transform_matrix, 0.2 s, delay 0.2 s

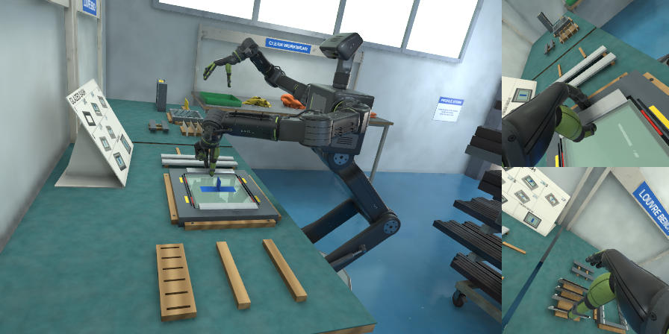R 497 -305 294, 17 0 -99, 99 0 17, 96, tips 15 -12 123, 21 106 124, 4 106 125, -13 107 122, -28 104 102. L 531 218 45, -6 -1 -100, -14 99 0, 37, tips 15 -20 124, 24 -73 126, 7 -73 125, -10 -42 56, -22 -42 51. Base. Camera 622 1275 454, -20 -92 -34, -98 16 14
right matrix: -0.004 0.986 0.167 0.497 1.000 0.004 0.002 -0.305 0.001 0.167 -0.986 0.294; gripper: 0.096; thumb: 0.015 -0.012 0.123; index: 0.021 0.106 0.124; middle: 0.004 0.106 0.125; ring: -0.013 0.107 0.122; little: -0.028 0.104 0.102
left matrix: -0.988 -0.145 -0.056 0.531 -0.145 0.989 -0.010 0.218 0.057 -0.002 -0.998 0.045; gripper: 0.037; thumb: 0.015 -0.020 0.124; index: 0.024 -0.073 0.126; middle: 0.007 -0.073 0.125; ring: -0.010 -0.042 0.056; little: -0.022 -0.042 0.051
base: 0.000 0.000 0.000

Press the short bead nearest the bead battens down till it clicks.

right matrix: -0.004 0.986 0.167 0.497 1.000 0.004 0.001 -0.305 0.000 0.167 -0.986 0.294
left matrix: -0.988 -0.145 -0.056 0.531 -0.145 0.989 -0.010 0.214 0.057 -0.002 -0.998 0.056; gripper: 0.040; index: 0.024 -0.075 0.126; middle: 0.007 -0.074 0.125; ring: -0.010 -0.040 0.062; little: -0.021 -0.040 0.056
